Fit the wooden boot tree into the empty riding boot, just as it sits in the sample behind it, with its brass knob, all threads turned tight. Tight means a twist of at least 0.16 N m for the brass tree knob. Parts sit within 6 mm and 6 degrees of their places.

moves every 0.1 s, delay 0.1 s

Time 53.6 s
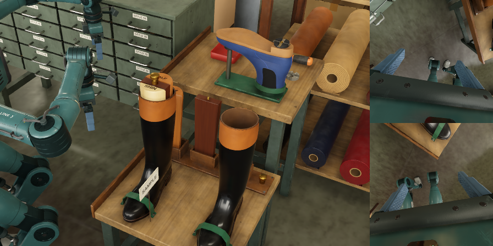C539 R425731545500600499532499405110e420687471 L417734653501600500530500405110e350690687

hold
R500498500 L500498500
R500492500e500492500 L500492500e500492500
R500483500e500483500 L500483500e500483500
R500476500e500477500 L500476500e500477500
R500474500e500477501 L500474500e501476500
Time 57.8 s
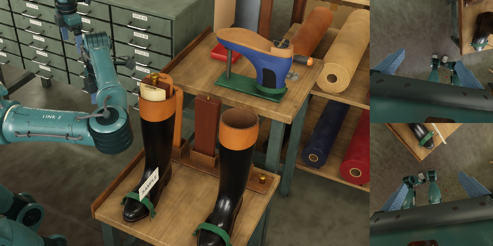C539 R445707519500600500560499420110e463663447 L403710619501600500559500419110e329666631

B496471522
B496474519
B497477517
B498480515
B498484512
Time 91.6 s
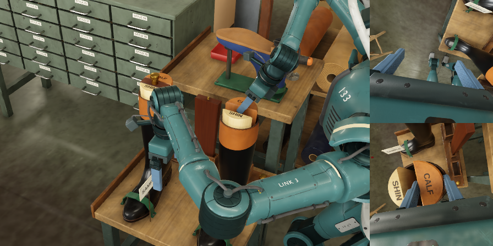C539 R546719544459589519546502589051e601635592 L491710465500600501540500592110e519666395

hold
hold
R501502501501500498514
R501501501
hold
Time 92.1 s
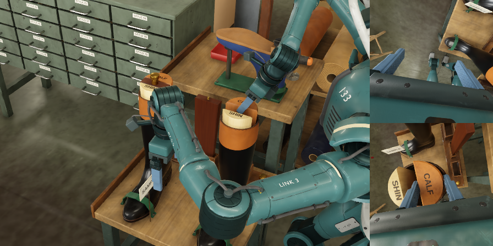C539 R546719544459589519546502589056e600635592 L491710464500600501540500592110e519666395

hold
hold
hold
hold
R500489499
R500478500499500500540
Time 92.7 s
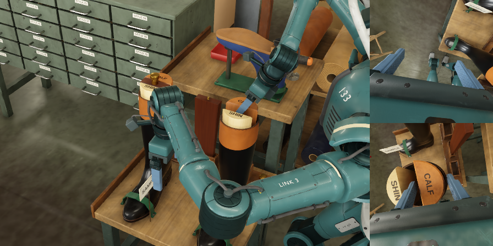C539 R546719544460590520546501589065e600634591 L491710465500600501540500592110e519666395

R498470506498504500540
R495470513498509498540
R492480520497513497500
R491493525496516497500
R491500528496518496500e504502503
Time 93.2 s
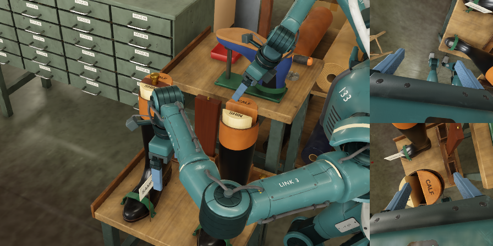C539 R544706549464591521555502583097e607630592 L491710464500600501540500592110e519666395

R491501527496518496500e501502501
R490501526496518496500e500503502
R490502526495518497500e498505502
R491503526495518497500
R491504526496518497500
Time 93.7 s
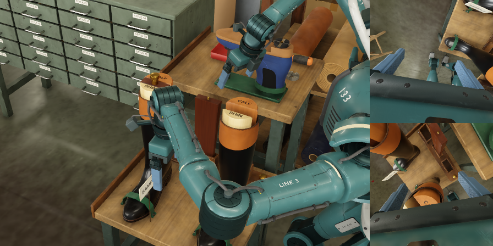C539 R539707563478595523579504561110e608632594 L491710464500600501540500592110e519666395

R491506525496518497500
R490508524495518497500
R490510524494518497500
R490511523495518498500
R490513522495518499500
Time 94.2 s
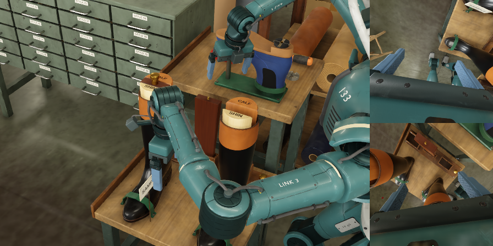C539 R534710576491598519595503531110e605636595 L491710465500600501540500592110e519666395

R490516521494518499500e494519505
R491519520494518499500e493521505
R491521520494518500500
R490523519494518501500
R490525518494518501500
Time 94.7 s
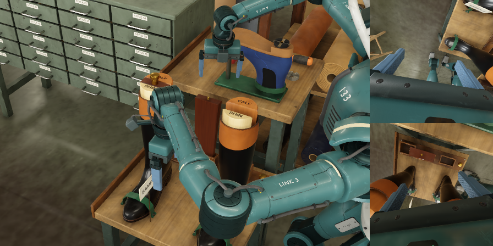C539 R529719586498599511600502498110e601645596 L491710465500600501540500592110e519665395

R490526518494517501500
R490526517494517501500
R491525516494516501500
R492523514495515501500
R493518512496512501500
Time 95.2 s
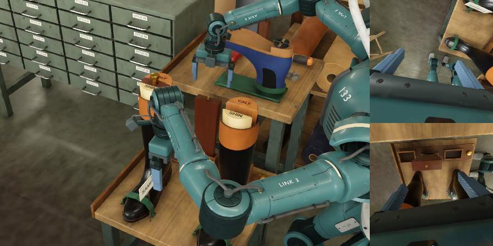C539 R524732596499600500594501467110e596655596 L491710465500600501540500592110e519665395

R495512508497508501500
R498506504499504500500
R500502501500501500500
hold
hold
